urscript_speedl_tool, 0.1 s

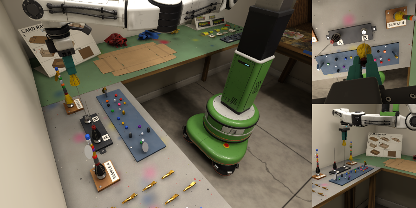R -307 342 588, 0 100 0, -54 0 84, 12. Base. Camera 1447, 0 65 76, 100 0 0

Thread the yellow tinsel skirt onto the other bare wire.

speedl(in_tool([-0.004, -0.001, 0.122, 0.00, 0.00, 0.00]), a=5)
rq_move(255)
set_base([0.000, 0.000, 0.00])
